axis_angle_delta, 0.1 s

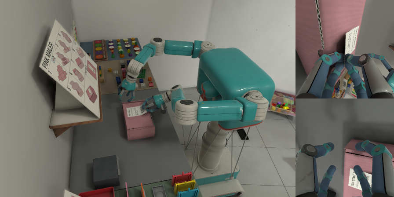R 607 -122 907, 34 -2 -94, -69 67 -27, 57, tips 0 -35 123, 35 0 123, 0 35 123, -35 0 123. L 501 -34 881, 87 -11 -48, 39 76 52, 2, tips 0 8 122, 8 0 123, 0 -8 121, -7 0 122. Base. Camera 659 878 1721, -15 -75 -64, -98 19 0

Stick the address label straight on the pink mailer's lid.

right position: 0.0 0.0 0.0; gripper: 5.6; thumb: 0.0 0.0 0.0; index: 0.0 0.0 0.0; middle: 0.0 0.0 0.0; ring: 0.0 0.0 0.0
left position: 0.0 0.0 0.0; gripper: 0.0; thumb: 0.0 -0.4 -0.2; index: -0.3 0.0 -0.2; middle: 0.0 0.4 -0.2; ring: 0.7 0.0 -0.4
base: 0.0 0.0 0.0
